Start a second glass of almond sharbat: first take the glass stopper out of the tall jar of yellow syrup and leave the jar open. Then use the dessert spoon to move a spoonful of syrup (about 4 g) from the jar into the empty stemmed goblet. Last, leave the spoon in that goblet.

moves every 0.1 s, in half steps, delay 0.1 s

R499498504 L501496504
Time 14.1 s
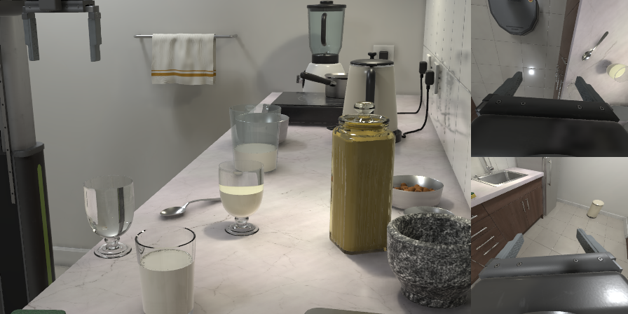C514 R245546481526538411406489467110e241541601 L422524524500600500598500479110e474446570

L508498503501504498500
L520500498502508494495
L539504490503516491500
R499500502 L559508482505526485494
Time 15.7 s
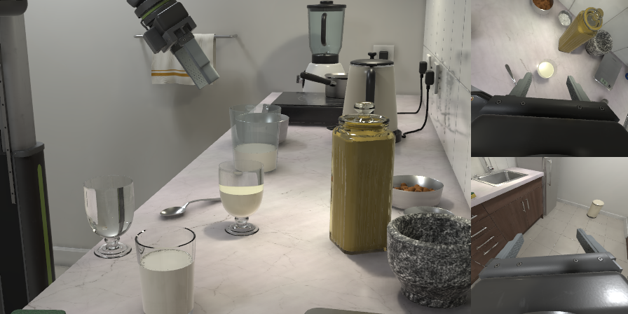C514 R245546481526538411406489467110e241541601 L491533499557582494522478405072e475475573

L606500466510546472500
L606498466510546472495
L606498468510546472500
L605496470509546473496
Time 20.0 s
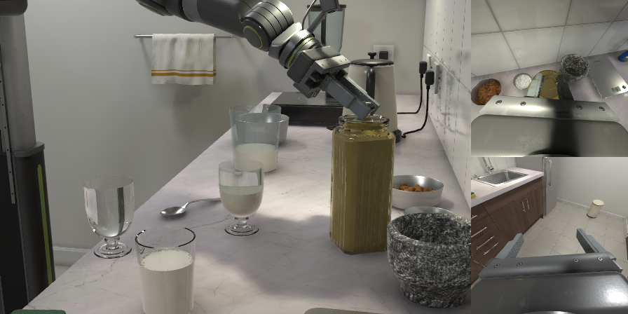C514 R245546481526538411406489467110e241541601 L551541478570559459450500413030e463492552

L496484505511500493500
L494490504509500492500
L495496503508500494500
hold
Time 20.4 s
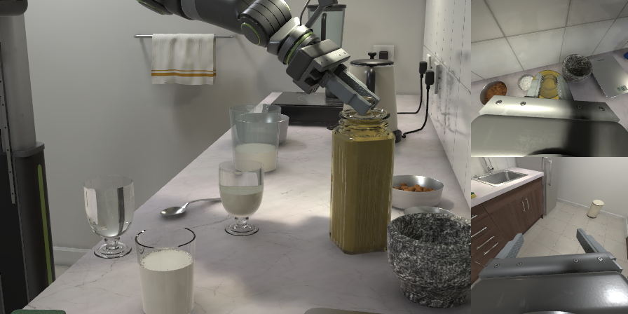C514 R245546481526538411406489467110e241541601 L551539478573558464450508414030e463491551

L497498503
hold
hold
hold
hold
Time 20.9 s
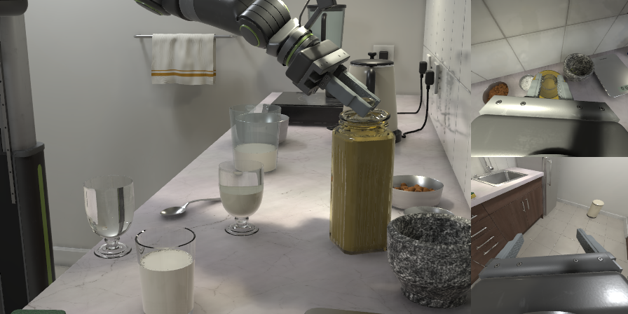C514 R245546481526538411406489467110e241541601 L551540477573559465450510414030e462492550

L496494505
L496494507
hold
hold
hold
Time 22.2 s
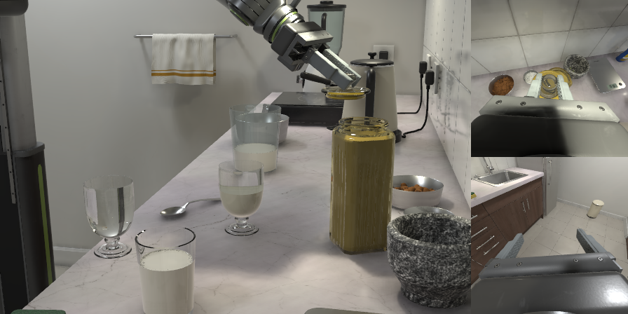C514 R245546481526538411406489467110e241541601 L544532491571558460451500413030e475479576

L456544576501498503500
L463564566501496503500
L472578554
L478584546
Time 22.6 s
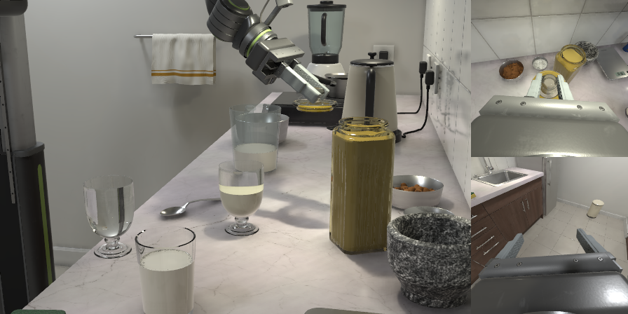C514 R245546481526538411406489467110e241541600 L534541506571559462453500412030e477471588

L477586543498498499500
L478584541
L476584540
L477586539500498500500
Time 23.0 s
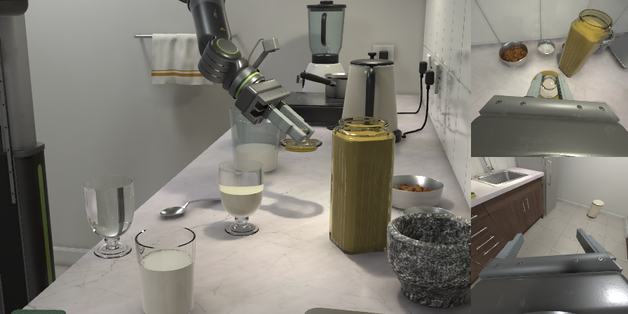C514 R246546481526538411406489467110e241541600 L530561515572559463454499411030e473489595

L481586532
L486580523
L493566515
L497548508
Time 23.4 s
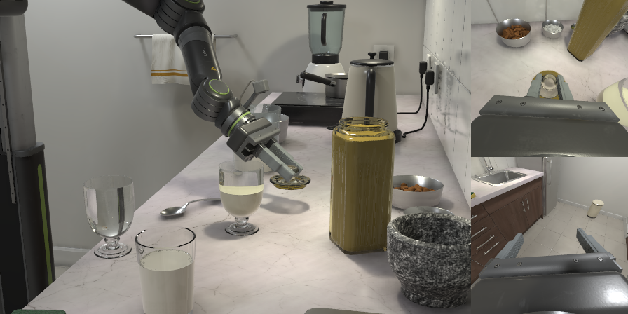C514 R245546481526538411406489467110e241541600 L526580522572559463455500411030e465506598

L496530505
L497518503500500500520
L499508504
hold
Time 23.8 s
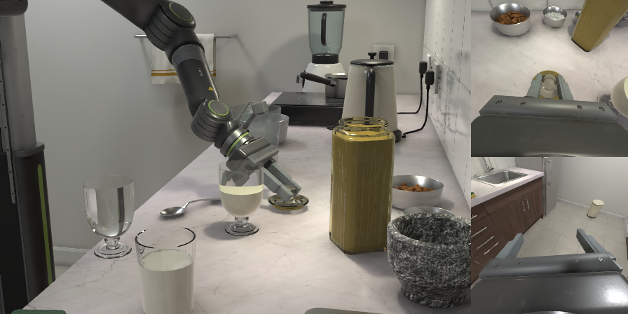C514 R245546481526538411406489467110e241541600 L526589523572559463455500411030e461513596

hold
hold
hold
hold
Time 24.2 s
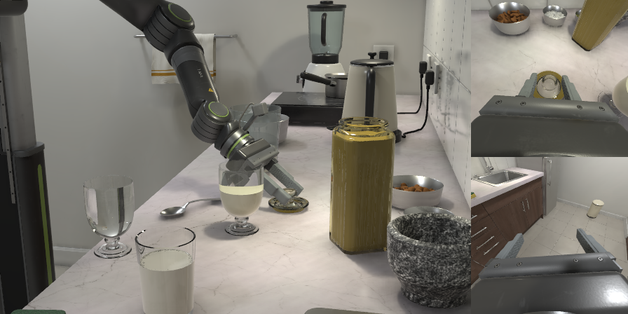C514 R245546481526538411406489467110e241541600 L526589523572559463455500411050e460513596

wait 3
L500498500
hold
L499498502
hold
hold
L494486504
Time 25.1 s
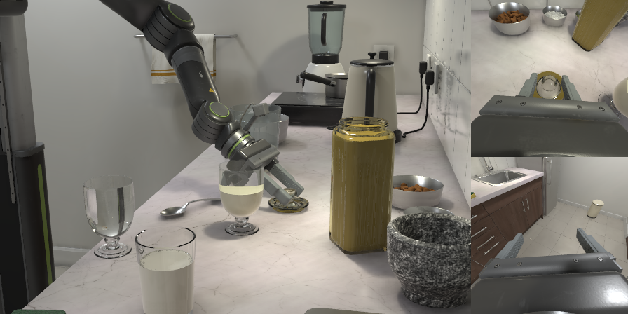C514 R245546481526538411406489467110e241541600 L526589522572559463455500411050e460513596

L489472507
L484456511500502500500
L475448513503508499500
L463454509508536496500
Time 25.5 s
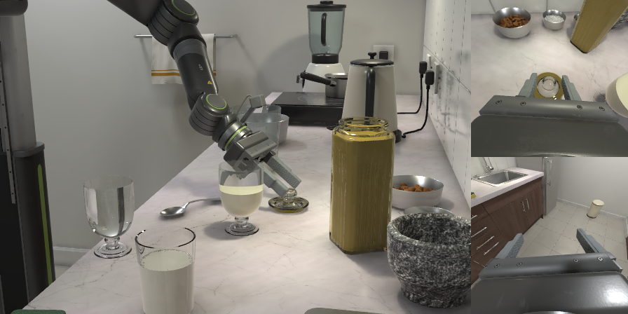C514 R245546481526538411406489467110e241541600 L524584523572559463454500411050e463509600

L454468506515566494494
L445482507521584494500
L439492507523590495488
L438502509522584497500
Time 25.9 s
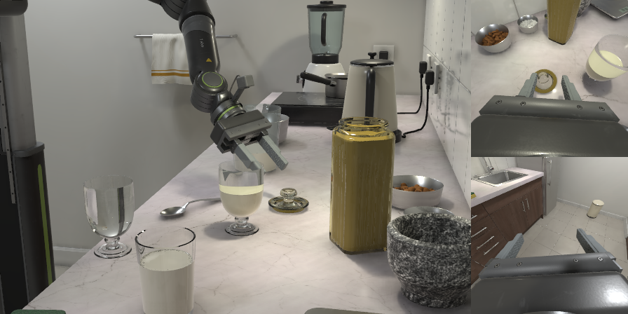C514 R245546481526538411406489467110e241541600 L514577525553562442422510439050e469494609

L442508508520574498500
L444510511519572500496
L440512516520576503500
L441514520520576504500
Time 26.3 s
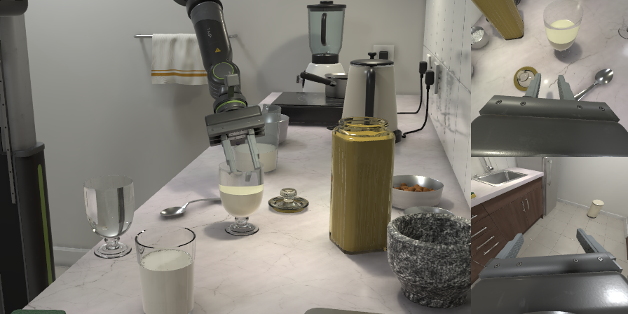C514 R245546481526538411406489467110e241541600 L501578526515571432402517495034e471487611

L441516518518570508500
L446516516516562509500
L455514515513552511500
L466512514511540512500
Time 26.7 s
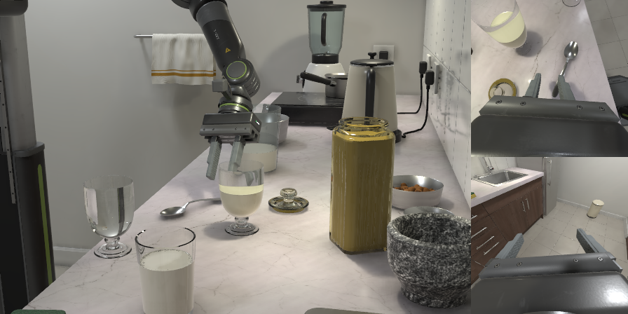C514 R245546481526538411406489467110e241541600 L489582529478580444413509548034e472490606

L477508511508528509500
L487504508504516506500
L494500504501508503500
L497498503500502500500
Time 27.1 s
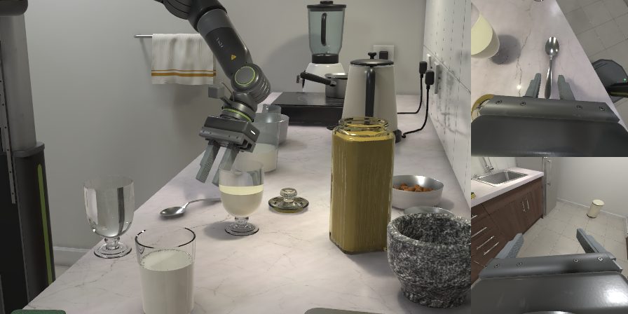C514 R245546481526538411406489467110e241541600 L484585531461581456426500567034e470495601

hold
hold
hold
L497512501
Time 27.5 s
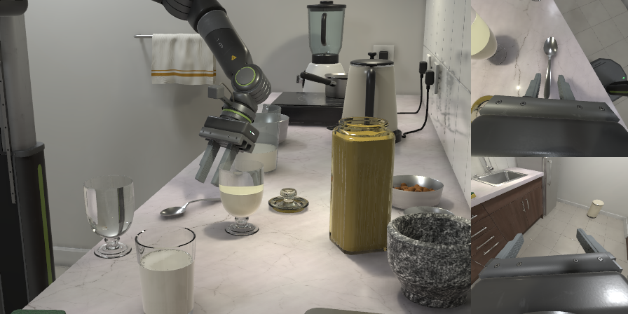C514 R245546481526538411406489467110e241541600 L484585531460581457427500568034e470495601

L497526501500500500497
L497530503
L499526504
L499522502
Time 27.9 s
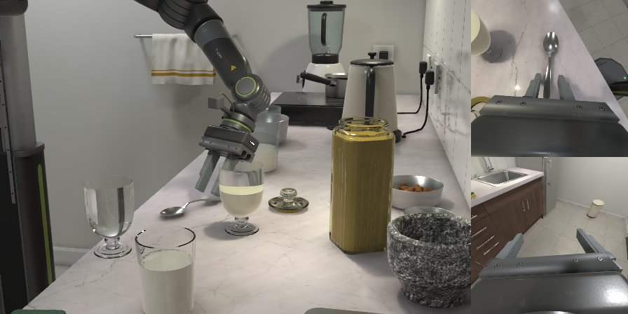C514 R245546481526538411406489467110e241541600 L484590531460581457427500568031e468500599

L499518504
hold
hold
L497498501
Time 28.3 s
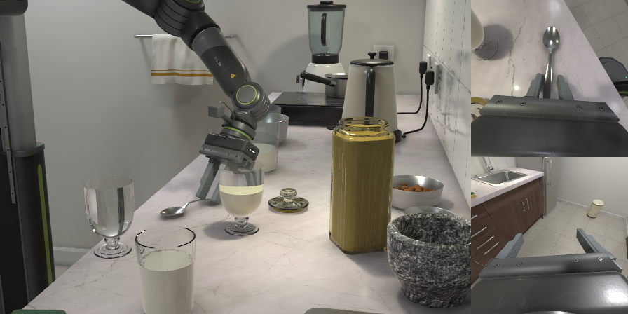C514 R245546481526538411406489467110e241541600 L484593531460581457427500568031e466504597

hold
hold
hold
L499498502500500500469
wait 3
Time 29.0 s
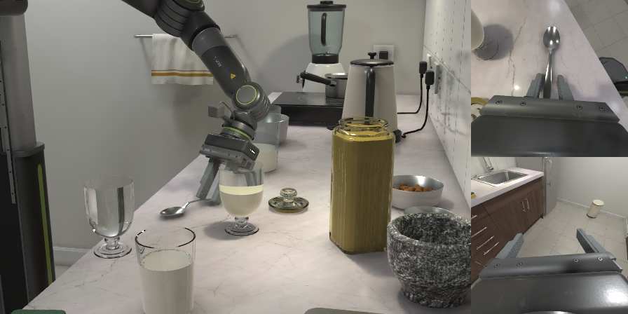C514 R245546481526538411406489467110e241541600 L484594531460581457427500568031e466504597

hold
hold
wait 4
L499492504
L497486503
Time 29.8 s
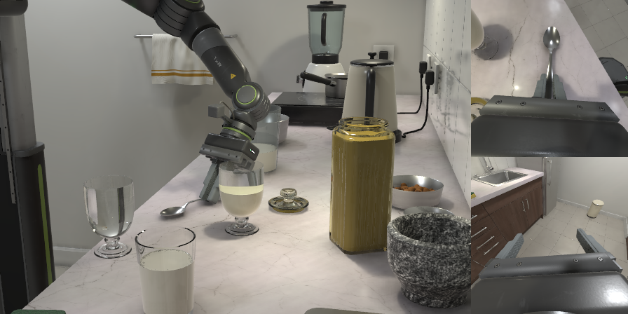C514 R245546481526538411406489467110e241541600 L484594531460581457427500568012e466504597

L497478501497498497500
L497474501495494496500
L493476502491484495500
L489480503485472493500
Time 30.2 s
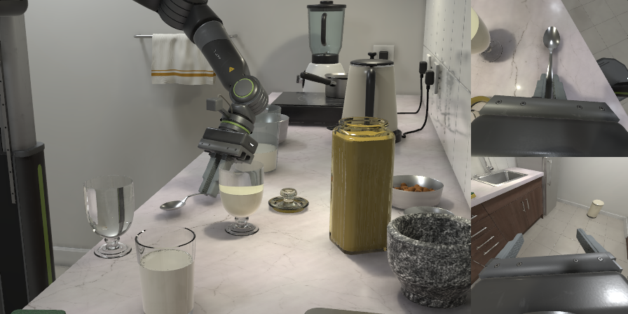C514 R245546481526538411406489467110e241541600 L484590531462581455425502566012e468500601

L484484503483456494500
L482488504482444496500
L481492506482436503500
L483494507484434505500
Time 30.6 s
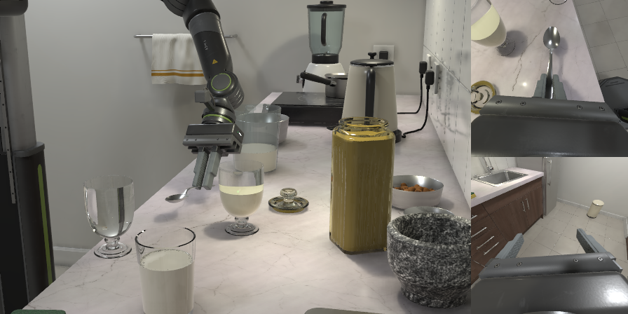C514 R245546481526538411406489467110e241541600 L481587531483576437409512539012e469493613

L487496506488448504500
L491496503492464506500
L492498504496470507500
L494498506496472505500
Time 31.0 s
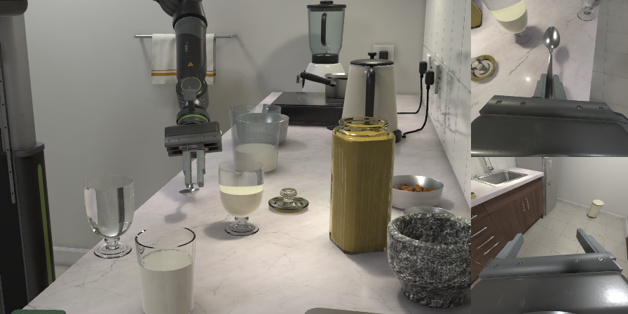C514 R245546481526538411406489467110e241541600 L478586532507570429400509499012e465495621

L491498508497472503500
L489498509496462507500
L485500512496442511500
L480502515499430515500
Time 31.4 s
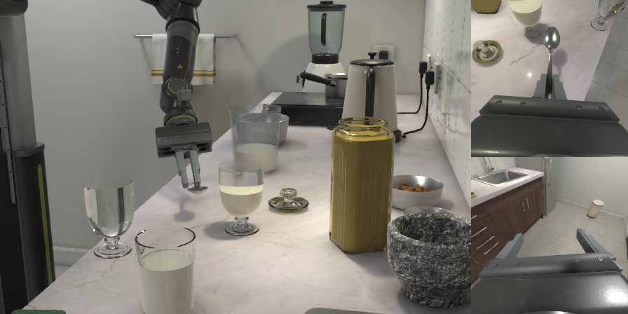C514 R245546481526538411406489467110e241541600 L476586533522569430403504474012e462499625

L477504518505428516500
L479506518510434514500
L483510520513442513500
L485514518513452511500
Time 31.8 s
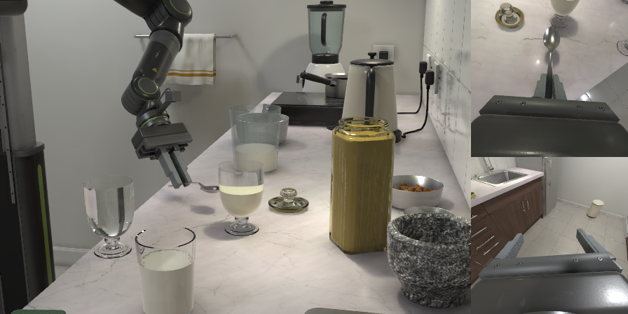C514 R245546481526538411406489467110e241541600 L471587536546574451430496429012e456508625

L489516515512462508500
L492516510509476505500
L497514508504490501500
L499512504
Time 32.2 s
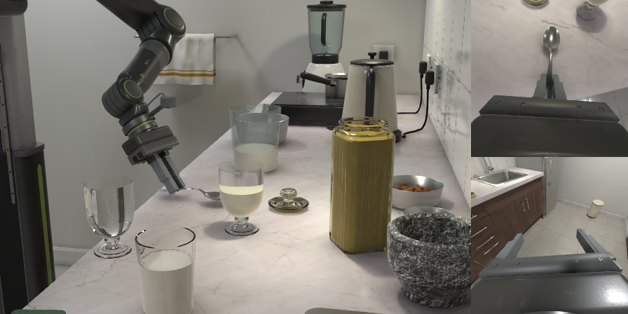C514 R245546481526538411406489467110e241541600 L469591539552581472453499412012e453516619

L499508502501498498500
L499504502501500498517
hold
L499498502500500500500
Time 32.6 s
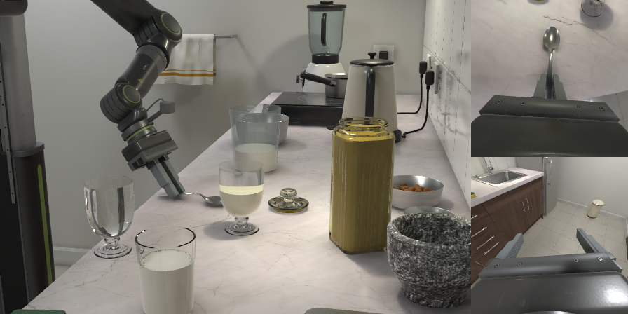C514 R245546481526538411406489467110e241541600 L469593539553581473455500411012e451518619

L499498502
hold
hold
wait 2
L499494502496500492500
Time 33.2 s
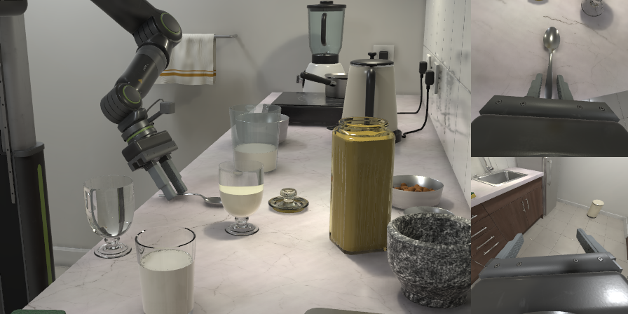C514 R245546481526538411406489467110e241541600 L469593539552581474455500411029e451518619

L501492503491500482500
L501492503484500472500
L502492501479500461500
L502492501477500456500
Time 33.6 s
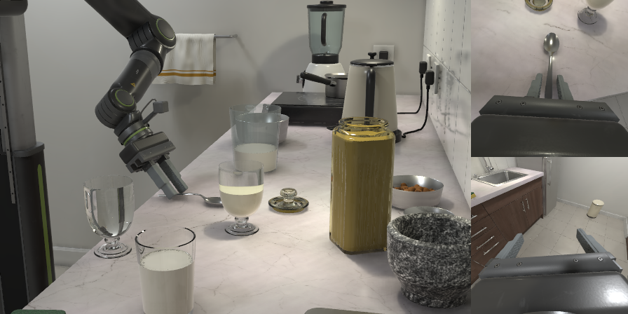C514 R245546481526538411406489467110e241541600 L469593539562572469455500411029e445522622

L502494501475500454500
L503498499479500457500
L503500499480500464500
L503502499485502474500
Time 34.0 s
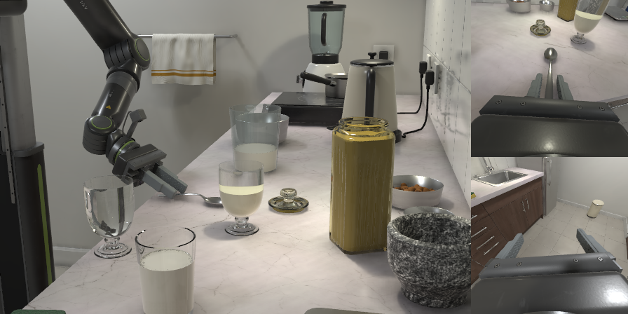C514 R245546481526538411406489467110e241541600 L470592539581542460455500411029e429532624

L502504501492502485500
L502500501496500492500
hold
hold
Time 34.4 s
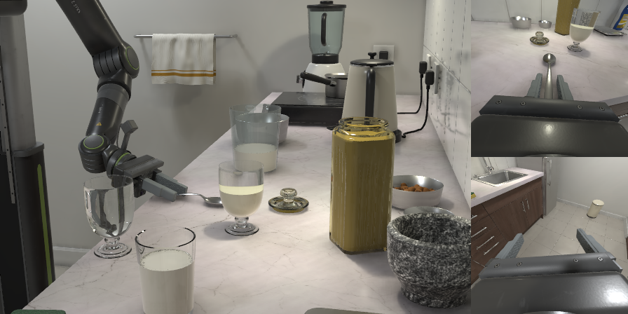C514 R245546481526538411406489467110e241541600 L470592538586528456455500411029e424536622

hold
hold
L502500501
hold
hold
L499500502
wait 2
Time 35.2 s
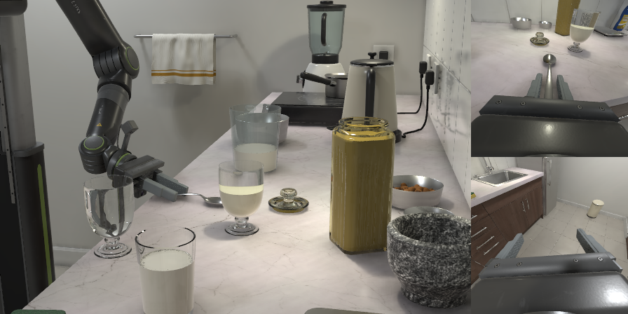C514 R245546481526538411406489467110e241541600 L471593538586527457455500411029e424536622

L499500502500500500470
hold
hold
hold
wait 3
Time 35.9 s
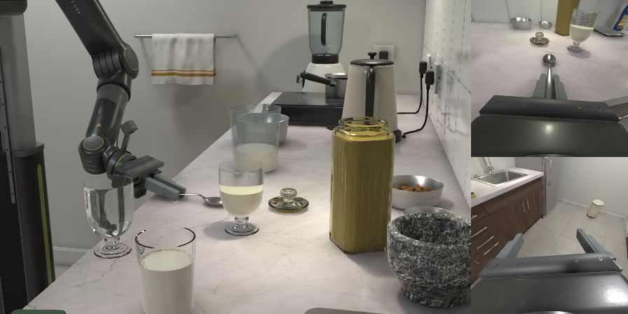C514 R245546481526538411406489467110e241541600 L470593538586527457455500411013e424536622

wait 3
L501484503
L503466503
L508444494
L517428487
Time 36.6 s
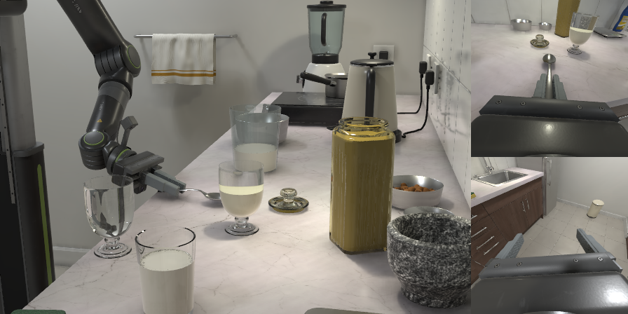C514 R245546481526538411406489467110e241541600 L471589538586528457455500411013e426534624

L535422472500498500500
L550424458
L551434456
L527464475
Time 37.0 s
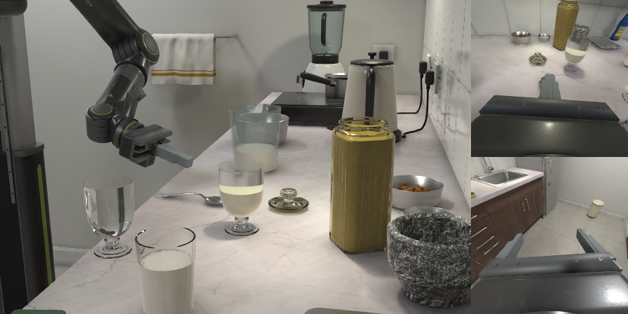C514 R245546481526538411406489467110e241541600 L478573532586528457456500410000e439527621

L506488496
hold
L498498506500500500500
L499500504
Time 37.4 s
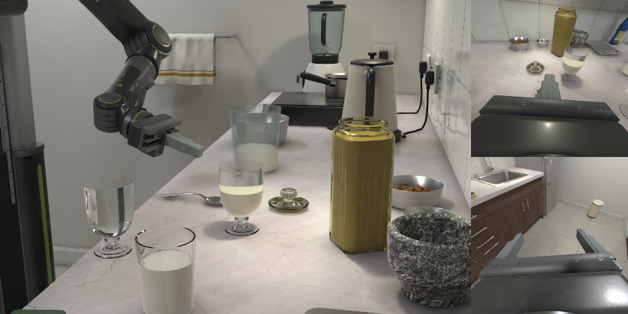C514 R245546481526538411406489467110e241541600 L482569529586528457456500410000e444524619

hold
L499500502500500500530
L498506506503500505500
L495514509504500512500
